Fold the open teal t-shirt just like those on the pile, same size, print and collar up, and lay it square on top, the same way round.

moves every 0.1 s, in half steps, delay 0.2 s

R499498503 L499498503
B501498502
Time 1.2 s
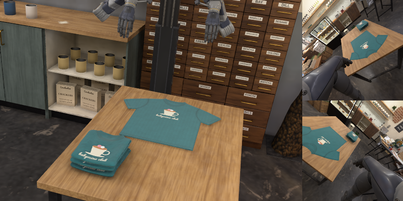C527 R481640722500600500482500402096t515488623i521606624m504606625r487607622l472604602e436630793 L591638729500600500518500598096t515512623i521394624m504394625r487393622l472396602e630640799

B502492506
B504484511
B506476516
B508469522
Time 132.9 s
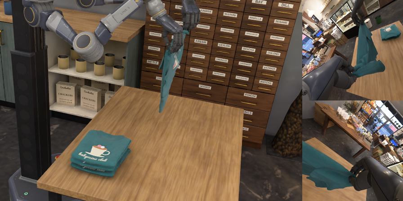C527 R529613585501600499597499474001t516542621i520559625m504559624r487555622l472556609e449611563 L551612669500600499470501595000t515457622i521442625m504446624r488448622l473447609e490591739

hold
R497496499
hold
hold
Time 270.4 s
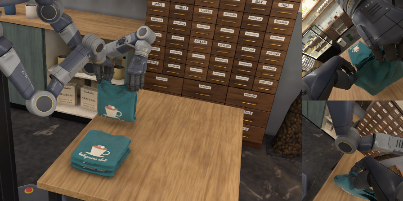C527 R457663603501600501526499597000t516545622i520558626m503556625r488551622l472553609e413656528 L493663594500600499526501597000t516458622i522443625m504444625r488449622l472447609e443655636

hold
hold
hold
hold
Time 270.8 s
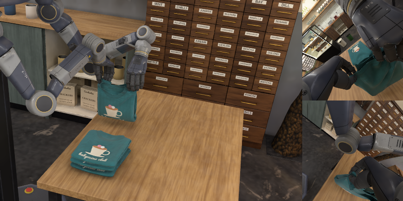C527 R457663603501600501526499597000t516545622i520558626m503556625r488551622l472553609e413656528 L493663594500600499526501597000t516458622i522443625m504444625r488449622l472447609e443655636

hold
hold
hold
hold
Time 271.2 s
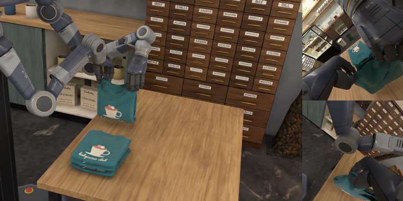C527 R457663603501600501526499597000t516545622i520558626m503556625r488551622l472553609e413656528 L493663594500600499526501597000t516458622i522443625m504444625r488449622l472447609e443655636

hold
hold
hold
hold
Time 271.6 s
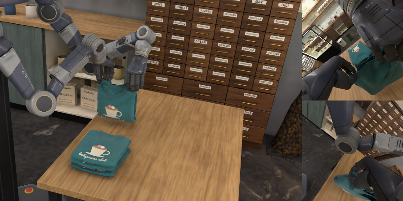C527 R457663603501600501526499597000t516545622i520558626m503556625r488551622l472553609e413656528 L493663594500600499526501597000t516458622i522443625m504444625r488449622l472447609e443655636

R498490497 L499492498
R498482497 L499484498e512490511
R498478497 L499480498499500503500e516486516
R498474497 L499476498e515486512
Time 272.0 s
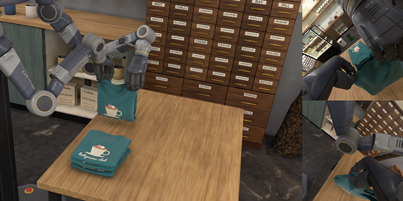C527 R457662603501600501526499597000t516545622i520558626m503556625r488551622l472553609e414656528 L493662594500600499526501597000t516458622i522443625m504444625r488449622l472447609e444655636

R499472496 L499472496e517484508
R500470493498500501500 L499468491499500498500e517484508
R499468488 L499468488e519482507
R498468487 L499468488498500501500e519482504
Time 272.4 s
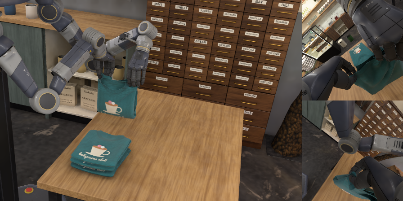C527 R458657602501600501526499597000t516545622i520558626m503556625r488551622l472553609e417653528 L493657593499600498526502597000t516458622i522443625m504444625r488449622l472447609e447652638

R499470484 L500470486498500501500e519480507
R499472481498500501500 L498472479e519478511
R498474472 L498472472497500499500e519476511
R497476463 L497474463e522476507
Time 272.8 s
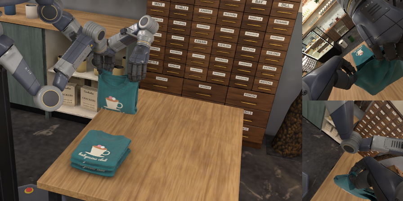C527 R458650599500600500526500597000t516545622i520558626m503556625r488551622l472553609e420650528 L494650590499600497526503597000t516458622i522443625m504444625r488449622l472447609e451648640

R495476453 L495476453e523472506
R494478444497500499500 L494478444e525468505
R493482440 L492482441498500501500e523470499
R492486438498500501500e497496459 L491486439e518480483
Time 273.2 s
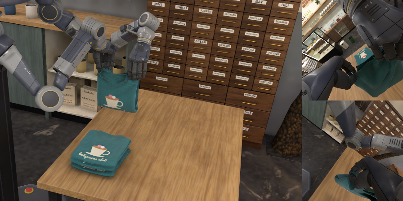C527 R458645591500600499526501597000t516545622i520558626m503556625r488551622l472553609e421649525 L494645581499600496526504597000t516458622i522443625m504444625r488449622l472447609e456642642

R489492440e497490442 L491490439497500499500e513488472
R489494440498500501500e495488434 L489494440
R490496437e490486435 L488496438497500499500
R488496436498500501500e486486432 L488496436
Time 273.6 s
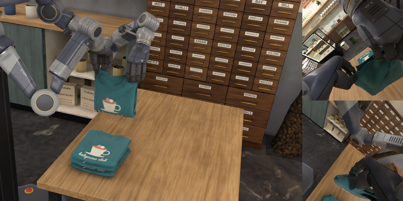C527 R457642577500600498526502597000t516545622i520558626m503556625r488551622l472553609e421648516 L493642568498600495526505596000t516458622i522443625m504444625r488449622l472447609e460637639

R488498436e481484431 L487498434
R487498434497498499500e476482432 L486496435497500499500
R485498433496500501500e473478431 L486496435
R485498433e469476432 L485498433498500501500
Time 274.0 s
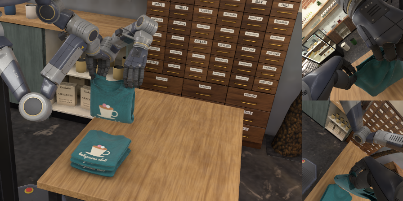C527 R455642563499600497526503597000t516545622i520558626m503556625r488551622l472553609e417645501 L491642553498600494526506596000t516458622i522443625m504444625r488449622l472447609e462635631

R486498435498500501500e463476433 L485498433498500501500
R486498435e460472436 L484498436497500499500
R483498435498500501500e456470438 L482498437496498501500e495496453
R482500437497500502500e457476449 L482500437
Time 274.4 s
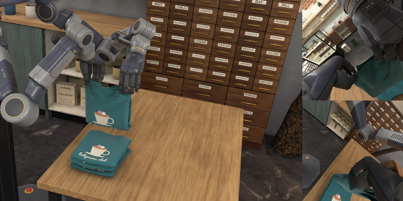C527 R452642547499600495526505597000t516545622i520558626m503556625r488551622l472553609e410641485 L488642538497600493526508596000t516458622i522443625m504444625r488449622l472447609e463632622

R483500439e456478455 L482500437497500499500
R483500439497500499500e455478461 L483500439
R483502439496500501500e453476462 L483502442496500501500
R484502443e456478469 L484500443
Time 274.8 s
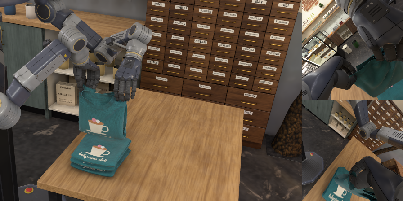C527 R449642533498600494526506596000t516545622i520558626m503556625r488551622l472553609e400635473 L485642523497600491526510596000t516458622i522443625m504444625r488449622l472447609e463630612

R485502445497500502500e459482474 L483502446497500499500
R485504448e459476474 L483502446494500499500
R486504450496500501500e462480479 L486502450
R487502451e468488488 L485502452496500501500
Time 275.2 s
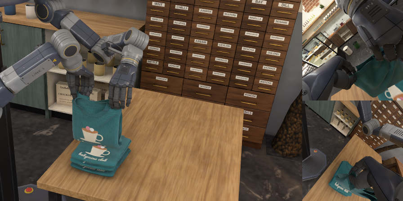C527 R446643519497600492526509596000t516545622i520558626m503556625r488551622l472553609e389631466 L481643510496599489526512596000t516458622i522443625m504444625r488449622l472447609e461627603

R485504452496500501500e465480483 L485506452
R485508452e462478482 L485508452496500501500
R486512454496500501500e468490492 L485510455496500501500
R487514458496500501500e476502499 L486512461496500501500
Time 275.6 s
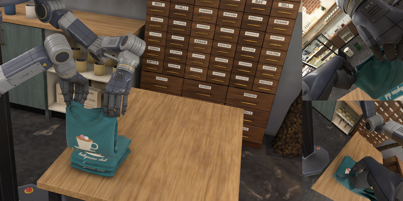C527 R443644507497599489526512596000t516545622i520558626m503556625r488551622l472553609e380627461 L479644498496599486526514596000t516458622i522443625m504444625r488449622l472447609e459623595

R490514471497500502500e486502500 L490514471496498501500
R494514480495500503500 L494514480496498501500
R496516491494500502500 L495514489496500501500
R498518497496500501500 L496516498496500501500
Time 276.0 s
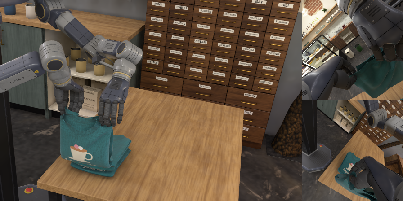C527 R441648498496599487525514596000t516545622i520558626m503556625r488551622l472553609e374626460 L476647489495598483525517595000t516458622i522443625m504444625r488449622l472447609e456621589

R497518499496500501500 L496520501496500501500
R497518502496500501500 L497520502496500501500
R498518504 L497518502496500501500
R499514503497500499500 L498514504
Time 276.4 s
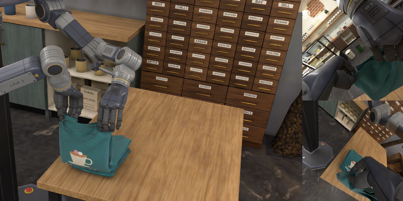C527 R440652497495598483525518595000t516545622i520558626m503556625r488551622l472553609e373627461 L476652487494598481525520595000t516458622i522443625m504444625r488449622l472447609e454623588

hold
R498500504 L499500503
hold
hold
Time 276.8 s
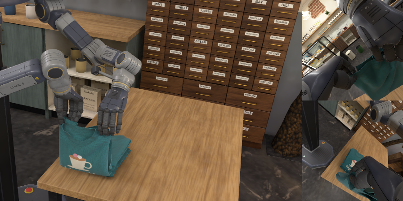C527 R440655496495598482525519595000t516545622i520558626m503556625r488551622l472553609e372628461 L476654487494598479525522594000t516458622i522443625m504444625r488449622l472447609e454626589

hold
hold
L497496507
R499498506
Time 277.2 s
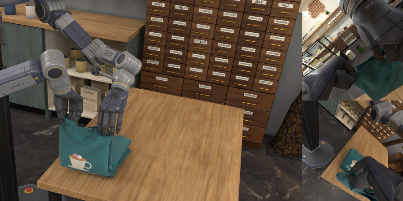C527 R440655497495598482525519595000t516545622i520558626m503556625r488551622l472553609e372629461 L476654487494598479525522594000t516458622i522443625m504444625r488449622l472447609e453626589

L499498506
hold
hold
L498498504
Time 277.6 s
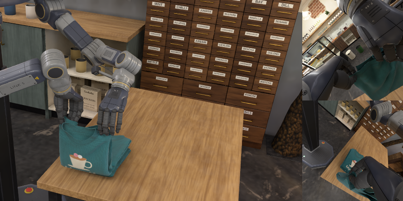C527 R440655497495598482525519595000t516545622i520558626m503556625r488551622l472553609e372629461 L476654488494598479525522594000t516458622i522443625m504444625r488449622l472447609e454626589

hold
hold
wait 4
R499504506 L499504506498500501500
R499510510 L499510510
